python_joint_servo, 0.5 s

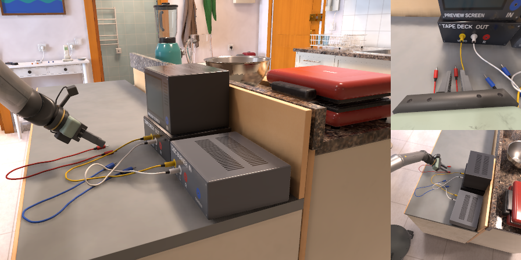R joints 33 55 14 69 -76 48 -79, 668 -441 51, 16 -74 -65, -98 -22 0, 21. Torso joints 422. Base. Camera -258 -346 370, 87 -38 -31, -41 -91 -2
arm.servo_j([0.569, 0.964, 0.243, 1.204, -1.333, 0.843, -1.381])
arm.gripper.move(0.021)
torso.move(0.422)
base.move(0.000, 0.000, 0.000)

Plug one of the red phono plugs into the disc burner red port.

arm.servo_j([0.573, 1.047, 0.220, 1.132, -1.347, 0.808, -1.379])
